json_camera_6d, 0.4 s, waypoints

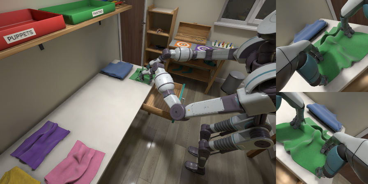R 163 -232 1470, -4 73 68, -98 -18 13, 55, tips 21 20 153, 30 95 154, 6 96 154. L 84 -117 1342, -4 72 69, 81 43 -40, 56, tips 21 -20 153, 30 -96 154, 6 -97 154. Base. Camera 1649, 4 -73 -68
{"right": {"position": [0.163, -0.232, 1.470], "rotation": [-0.214, 0.661, -0.720, -0.976, -0.177, 0.127], "gripper": 0.055, "thumb": [0.021, 0.020, 0.153], "index": [0.030, 0.095, 0.154], "middle": [0.006, 0.096, 0.154]}, "left": {"position": [0.084, -0.117, 1.342], "rotation": [0.585, -0.543, 0.603, 0.810, 0.431, -0.397], "gripper": 0.056, "thumb": [0.021, -0.020, 0.153], "index": [0.030, -0.096, 0.154], "middle": [0.006, -0.097, 0.154]}, "base": [0.000, 0.000, 0.000]}

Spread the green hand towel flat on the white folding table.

{"right": {"position": [0.162, -0.228, 1.473], "rotation": [-0.213, 0.658, -0.722, -0.976, -0.173, 0.130], "gripper": 0.002, "thumb": [0.024, 0.054, 0.146], "index": [0.030, 0.071, 0.150], "middle": [0.006, 0.082, 0.151]}, "left": {"position": [0.083, -0.112, 1.346], "rotation": [0.585, -0.543, 0.602, 0.810, 0.432, -0.398], "gripper": 0.000, "thumb": [0.024, -0.058, 0.145], "index": [0.030, -0.070, 0.149], "middle": [0.006, -0.080, 0.151]}, "base": [0.000, 0.000, 0.000]}
